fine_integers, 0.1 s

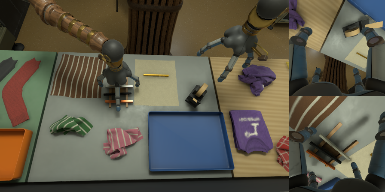R 521 -207 43, 0 0 -100, -3 100 0, 172, tips 0 -96 179, 146 0 157, 0 96 179, -144 0 160. L 460 287 219, 0 -1 -100, 97 -26 0, 195, tips 0 110 179, 110 0 179, 0 -110 179, -110 0 179. Base. Camera 890 -125 800, -37 7 -93, 1 100 7
52098,-20672,4287,-475,31391,2,17174,0,-9560,17903,14581,2,15749,6,9574,17898,-14355,2,15981,46025,28676,21910,24904,19094,-70,19540,0,10973,17884,10975,0,17883,-1,-10981,17880,-10983,1,17879,0,0,0

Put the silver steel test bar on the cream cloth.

52178,-20868,3022,-458,31386,-10,17223,0,-9544,17907,14557,2,15769,6,9623,17861,-14619,2,15734,46028,28658,21911,24900,19092,-79,19540,0,10973,17884,10975,0,17883,-1,-10981,17880,-10983,1,17879,6,-3,-2
